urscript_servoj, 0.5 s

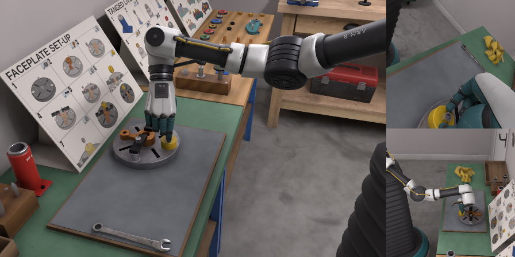R joints 35 43 58 72 -104 -94, 440 -479 77, 0 0 -100, 17 99 0, 9, tips 15 30 125, 16 64 125, 6 43 74, -10 40 66, -21 40 59. Torso joints 428. Base. Camera 520 268 633, -15 -80 -58, -98 19 0
servoj([0.6065, 0.7458, 1.0169, 1.2508, -1.8234, -1.6329])
rq_move(231)
set_thumb([0.015, 0.030, 0.125])
set_index([0.016, 0.064, 0.125])
set_middle([0.006, 0.043, 0.074])
set_ring([-0.010, 0.040, 0.066])
set_little([-0.021, 0.040, 0.059])
set_torso([0.428])
set_base([0.000, 0.000, 0.0000])

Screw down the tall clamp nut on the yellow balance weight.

servoj([0.5653, 0.7674, 1.0632, 1.2928, -1.7702, -1.5550])
rq_move(255)
set_thumb([0.015, 0.037, 0.124])
set_index([0.016, 0.059, 0.125])
set_ring([-0.010, 0.040, 0.065])
set_base([0.000, 0.000, -0.0002])
